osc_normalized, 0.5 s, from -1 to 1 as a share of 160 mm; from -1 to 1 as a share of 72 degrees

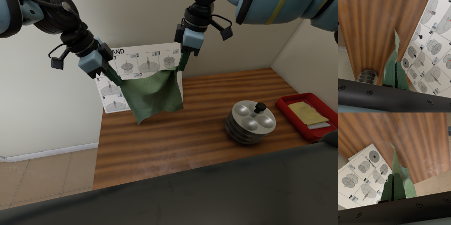R 525 -132 305, 6 20 -98, -96 28 0, 2. L 529 86 274, 2 -34 -94, 100 2 1, 2. Base. Camera 153 -15 567, 58 -12 -80, -20 -98 0

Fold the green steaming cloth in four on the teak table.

[0.004, 0.005, -0.121, 0.007, -0.007, 0.193, 0.93, -0.007, 0.089, 0.062, 0.098, 0.003, -0.013, 1.00, 0.000, 0.000, 0.000]
